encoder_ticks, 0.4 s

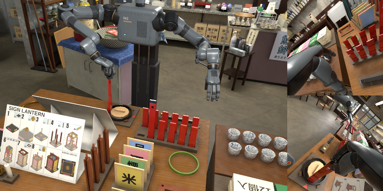R joints 78 65 -83 118 118 -42 -46, 462 -27 278, -1 8 -100, -15 99 8, 1, tips 18 38 123, 24 56 125, 6 55 124, -14 43 56. L joints -36 47 32 124 48 -65 18, 369 558 254, 0 -1 -100, -94 -34 0, 96, tips 17 13 122, 29 -106 123, 6 -107 125, -18 -107 121. Torso joints 801. Base. Camera 1619 616 938, -81 -29 -51, -36 93 4
2939,2782,1098,3386,3385,1571,1529,1,18,38,123,24,56,125,6,55,124,-14,43,56,1635,2583,2411,3458,2593,1312,2256,96,17,13,122,29,-106,123,6,-107,125,-18,-107,121,801,0,0,2048

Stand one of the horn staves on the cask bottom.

2938,2782,1099,3385,3386,1570,1529,5,18,37,123,24,58,125,6,57,124,-13,43,56,1635,2584,2411,3458,2594,1312,2256,96,17,13,122,29,-106,123,6,-107,125,-18,-107,121,801,0,0,2048
